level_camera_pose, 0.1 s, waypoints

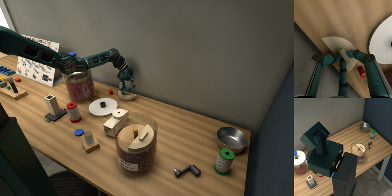R -131 627 946, -3 100 -6, -100 -3 -1, 12, tips 0 -12 149, 17 10 152, -10 6 150. Base. Camera 671, 0 58 81, 100 0 0
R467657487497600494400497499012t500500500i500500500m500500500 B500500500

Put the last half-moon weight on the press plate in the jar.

R467646484496600494400497508000t500507496i482490490m510494494
